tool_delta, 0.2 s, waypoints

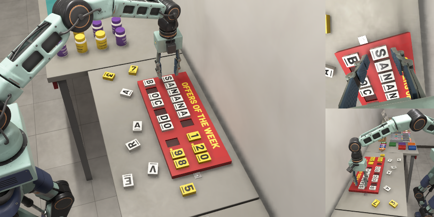R 22 943 1075, 1 100 0, 96 -1 28, 56. Base. Camera 1007, 0 73 68, 100 0 0

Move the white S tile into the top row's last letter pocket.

R500500511 B500500500
